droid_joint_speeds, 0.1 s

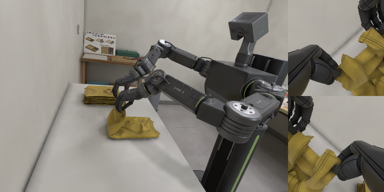R joints 108 33 -113 98 56 -47 77, 622 -66 139, 18 14 -97, 96 17 20, 0, tips 13 40 101, 14 51 105, 3 48 105, -10 44 102, -23 45 92. L joints 85 34 -82 98 48 -64 63, 623 56 138, 18 -14 -97, -96 17 -20, 0, tips 14 -40 101, 13 -51 106, 4 -48 105, -11 -43 102, -24 -44 92. Torso joints 626. Base. Camera 739 701 472, -28 -89 -37, -96 24 15

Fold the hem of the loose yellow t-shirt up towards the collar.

[-0.04, 0.10, 0.00, 0.22, -0.35, -0.03, 0.27, 1.00, 0.000, 0.000, 0.000, 0.000, 0.000, 0.000, 0.000, 0.000, 0.000, 0.000, 0.000, 0.000, 0.000, 0.000, 0.000, -0.05, 0.08, -0.01, 0.20, -0.21, 0.00, 0.16, 1.00, 0.000, 0.000, 0.000, 0.000, 0.000, 0.000, 0.000, 0.000, 0.000, 0.000, 0.000, 0.000, 0.000, 0.000, 0.000, 0.000, 0.000, 0.000, 0.00]
